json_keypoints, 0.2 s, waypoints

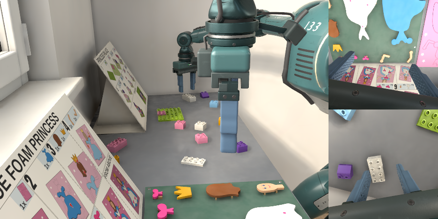R 483 -568 61, 0 0 -100, 71 71 0, 52. L 287 384 269, 0 0 -100, 0 100 0, 110. Base. Camera 281 865 461, 20 -93 -32, -98 -19 -4
{"right": {"points": [483.4, -567.8, 180.6, 458.0, -593.2, 60.6, 508.7, -542.3, 60.6]}, "left": {"points": [286.9, 383.6, 389.0, 286.9, 448.6, 269.0, 286.9, 318.6, 269.1]}, "base": [0.0, 0.0, 0.000]}

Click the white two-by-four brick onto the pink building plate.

{"right": {"points": [478.3, -583.0, 172.1, 450.6, -607.1, 52.3, 505.1, -560.4, 51.8]}, "left": {"points": [287.0, 383.6, 388.9, 287.0, 448.5, 268.9, 287.0, 318.5, 268.9]}, "base": [-0.1, -0.2, 0.000]}
